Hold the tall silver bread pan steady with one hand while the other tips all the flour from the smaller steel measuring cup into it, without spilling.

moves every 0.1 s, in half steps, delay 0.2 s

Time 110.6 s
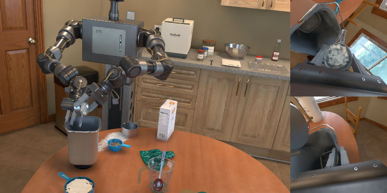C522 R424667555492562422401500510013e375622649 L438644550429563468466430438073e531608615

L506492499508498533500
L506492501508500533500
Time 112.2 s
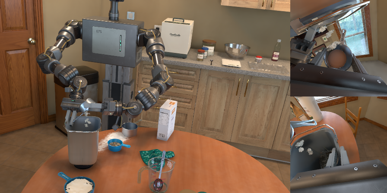C522 R424667555492562422401500510013e375622649 L443639549401494484517444419073e532630622

hold
hold
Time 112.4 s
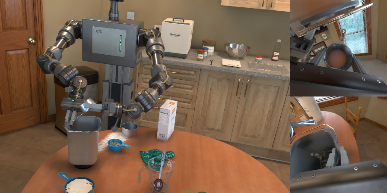C522 R424667555492562422401500510013e375622649 L444639549402489486518446418073e531630622

hold
hold
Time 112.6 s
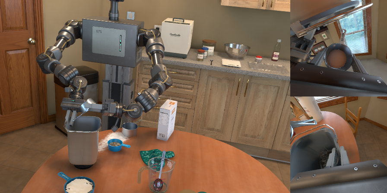C522 R424667555492562422401500510013e375622649 L444639549402489486518446418073e531630622

hold
hold
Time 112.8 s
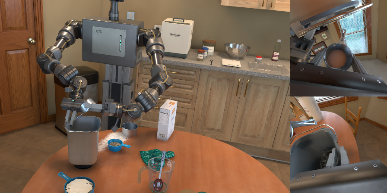C522 R424667555492562422401500510013e375622649 L444639549402489486518446418073e531630622

hold
hold
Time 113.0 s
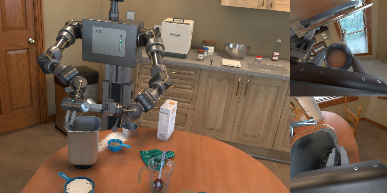C522 R424667555492562422401500510013e375622649 L444639549402489486518446418073e531630622

hold
hold
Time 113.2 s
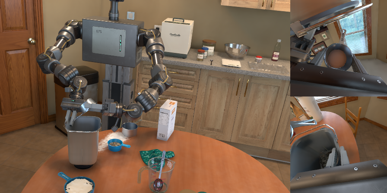C522 R424667555492562422401500510013e375622649 L444639549402489486518446418073e531630622

hold
L498498500499498494500
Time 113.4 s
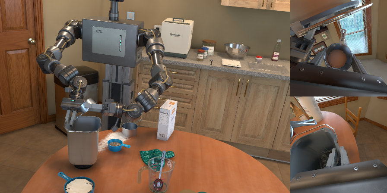C522 R424667555492562422401500510013e375622649 L444639549402489486518446418073e531630622

L496498501497498486500
L496496501492496475500
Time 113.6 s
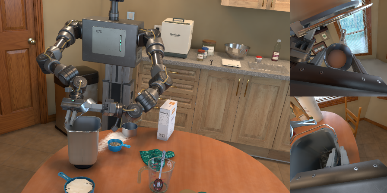C522 R424667555492562422401500510013e375622649 L444639549402489486518446418073e531630622

L494494501489494468500
L494494501488492464500
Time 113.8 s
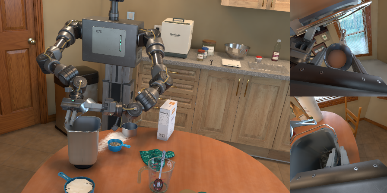C522 R424667555492562422401500510013e375622649 L443638549401493485517445418073e532630622

L492494502489490461500
L496496501489490460500
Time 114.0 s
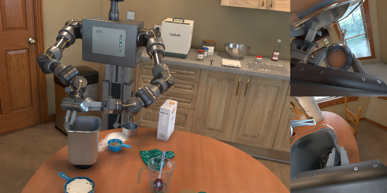C522 R424667555492562422401500510013e375622649 L443638549401502483512440421073e534628622

L500494502489492460500
L513496501489492460500
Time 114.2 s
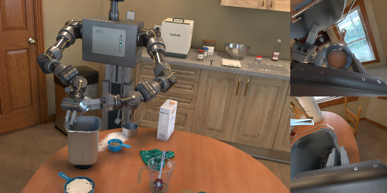C522 R424667555492562422401500510013e375622649 L442638549403514480507436423073e537626621

L525496502491492459500
L542498505493490459500
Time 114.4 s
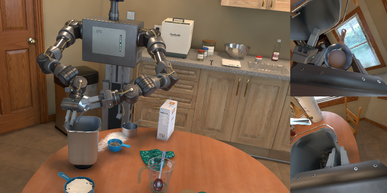C522 R424667555492562422401500510013e375622649 L442637549405523477502433426073e539622620

L559500507497490460500
L578504511499490459500
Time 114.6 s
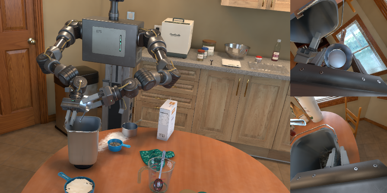C522 R424667555492562422401500510013e375622649 L444637549411537472493430429073e541618619

L595508511501490459500
L608520514502490456500
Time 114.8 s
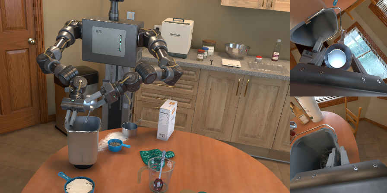C522 R424667555492562422401500510013e375622649 L449637550418548468486430430073e544614619

L612532513503490458500
L614542515503490458500
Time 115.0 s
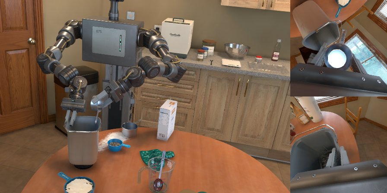C522 R424667555492562422401500510013e375622649 L458638550427558466479432429073e549610619

L614550515503490458500e542472515
L616554514503488458500
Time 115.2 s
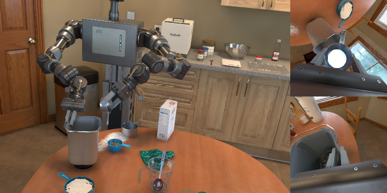C522 R424667555492562422401500510013e375622649 L469640552437568463472436428073e553606620

L616558514503488458500
L616560514505488458500
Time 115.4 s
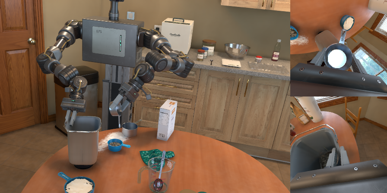C522 R424667555492562422401500510013e375622649 L477644552445574462468439427073e557604622

L616564514505490458500e525484513
L614564515503490458500e523484511
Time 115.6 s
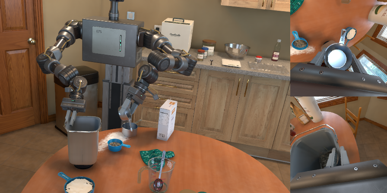C522 R424667555492562422401500510013e375622649 L491650554460583460462446425073e561602623

L614564515503490458500e523480511
L615566517503488458500e516490509
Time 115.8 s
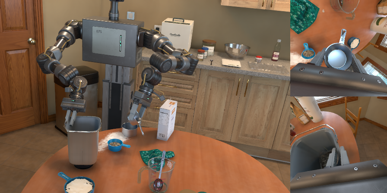C522 R424667555492562422401500510013e375622649 L499655555470587460458451424073e563601624

L614564515503488460500e512500508
L613564517503488460500e508512506
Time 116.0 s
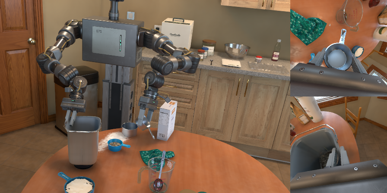C522 R424667555492562422401500510013e375622649 L510661556483590460454457422073e566600625

L615566517503490458500e505518505
L612564515501490459500e503518503
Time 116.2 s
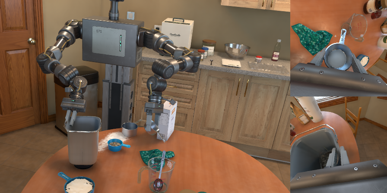C522 R424667555492562422401500510013e375622649 L521667557497592460452464420073e567599626

L612564515501490459500e498524502
L613562517501488459500
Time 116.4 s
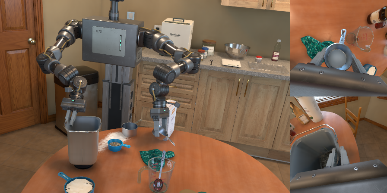C522 R424667555492562422401500510013e375622649 L532674558511592461451471418073e568601627

L613562517503488460500
L611562518503488460500
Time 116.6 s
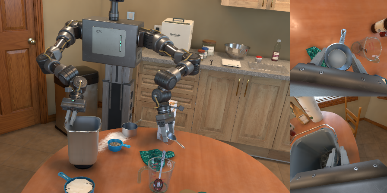C522 R424667555492562422401500511013e375622649 L543680560524589462450478416073e568603627

L606562517501490461500
L594566515500492465500
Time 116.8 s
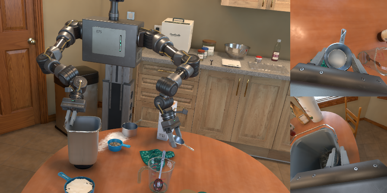C522 R424667555492562422401500510013e375622649 L557688561541584464451487414073e567606627

L574570512500494473500
L543572507500496484500
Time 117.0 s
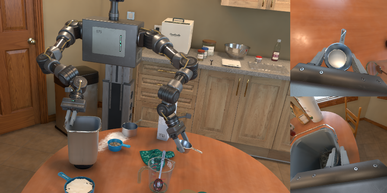C522 R424667555492562422401500510013e375622649 L568694563553578467453494412073e566610627

R500500500 L517568502
L498556500
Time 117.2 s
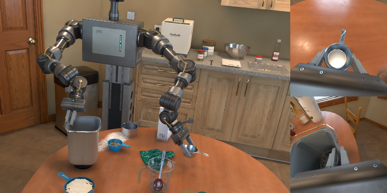C522 R424667555492562422401500510013e375622649 L576700564561573468455499411073e564615627

L496542501
L498522500
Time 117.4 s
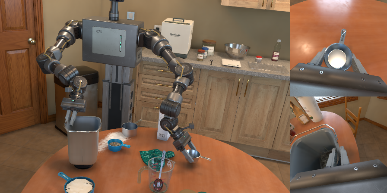C522 R424667555492562422401500510013e375622649 L578707564564570469456500410073e561619627

hold
hold
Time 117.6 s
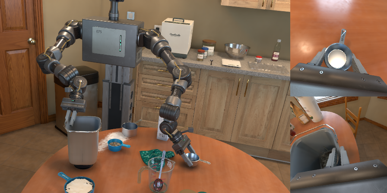C522 R424667555492562422401500510013e375622649 L578712564564570469456500410073e559622627

L498500500
hold
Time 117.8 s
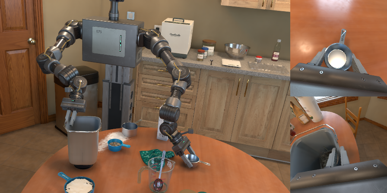C522 R424667555492562422401500510013e375622649 L578713564563571468456500410073e558623627

hold
R500500500498500500532 L500500500500500500529
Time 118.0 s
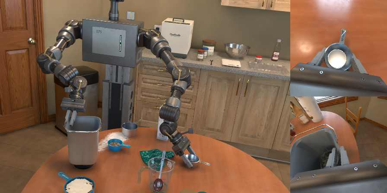C522 R424667555492562422401500510013e375622649 L578713564563571468455500410073e558623627

hold
hold
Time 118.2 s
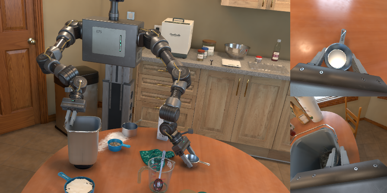C522 R424667555492562422401500510013e375622649 L578713564563571468455500410073e558623627

hold
hold
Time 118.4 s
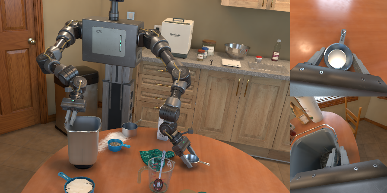C522 R424667555492562422401501510013e375622649 L578713564563571468456500410089e558623627

hold
R499496504 L498496502
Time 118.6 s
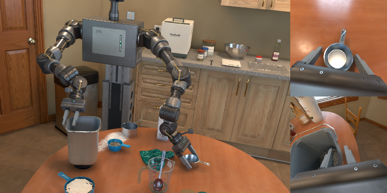C522 R424667555492561421401500510042e375622649 L578713564563571468455500410102e558623627

R502486516 L493480504
R503472530502500500507 L485458507500500500503
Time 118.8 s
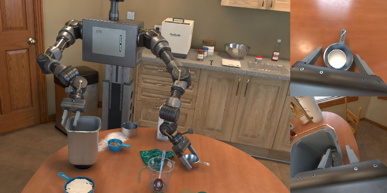C522 R424667555492561421401500510045e375622649 L578713564563571468455500410102e558623627

R503452549 L474432512
R502438561500500500527 L467414518500498500507
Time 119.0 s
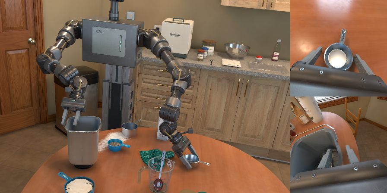C522 R424667556492561421401500510045e374622649 L578713564563571468455500410102e559622627

R500430572500500500500 L461404517e510450490
R496428573500500500534 L461404517500500500500e500434482
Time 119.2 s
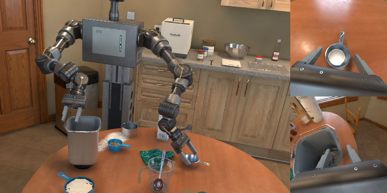C522 R425662560492562422401500510052e372623650 L575706565563571468455500411105e561619627

R496436563e572580527 L470426513e491434477
R501446547498500500500e614610548 L482454510e485446481
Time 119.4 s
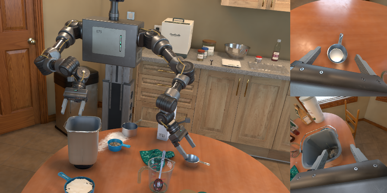C522 R425657565492562422400500510072e372626651 L572699567563571468456499410109e563614627

R499460539e635614561 L491474506e484460485
R494468538e627588561 L493478504e487466487
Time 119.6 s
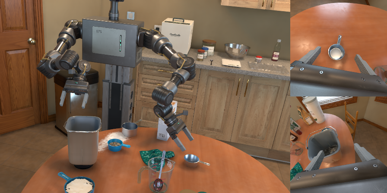C522 R425649574493561421400501509099e377632653 L568689568563571468455499411109e562608625

R491480531502502502500e573552543 L497484503e490476492
Re514528524
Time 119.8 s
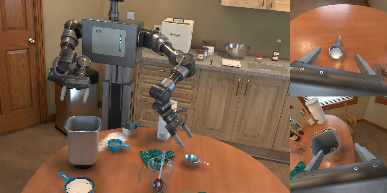C522 R425645576493561421400501509099e389644659 L567687569563571468455499411109e561604623

R495498505e474516510 L498498502
Re463512507
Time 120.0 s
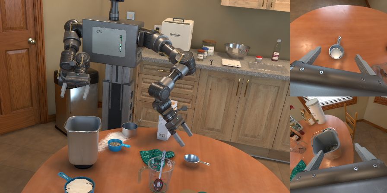C522 R424642580493561421400500509099e399650663 L567684569563571468455499411109e560601623

Re463510507
Re464510506 L500500500
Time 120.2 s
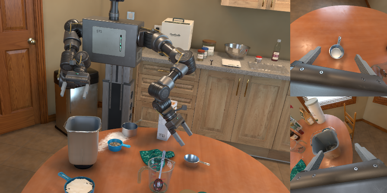C522 R424642581492562422400500510099e397651665 L567684570563571468455500411109e560600623

Re466510506
Re468508505
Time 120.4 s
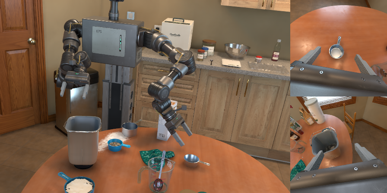C522 R424642581492562422400500510099e394652665 L566684570563571468455500411109e560600623

hold
R499494506498500500511e482504504
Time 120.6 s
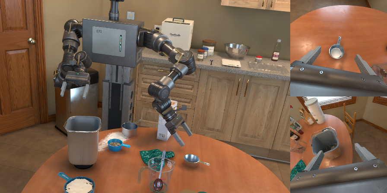C522 R424642581492562422400500510099e391653666 L566684570563571468455500411109e560600623

R498482519e500510508
R497478523e510510510
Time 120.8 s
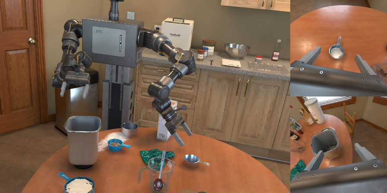C522 R424642581492562422400500510099e388654667 L566684570563571468455500410109e560600623

Re513506505
hold
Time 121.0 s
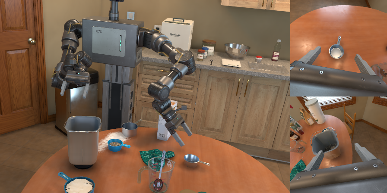C522 R424641582492561422400500510100e388654667 L566684570563571468455500410109e560600623

hold
hold
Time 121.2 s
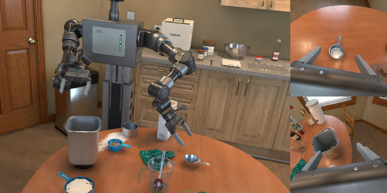C522 R423639584492561421400500510110e389655668 L566684570563571468455500410109e560600622

hold
hold
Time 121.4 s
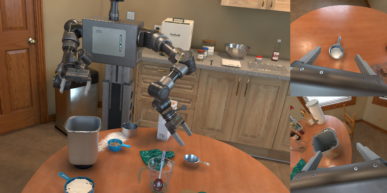C522 R423639584492561421400500510110e389655668 L566684570563571468455500411109e560601623

hold
hold
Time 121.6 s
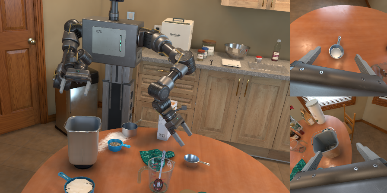C522 R423639584492561421400500510110e389655668 L566684570563571468455500411109e560600622

hold
hold
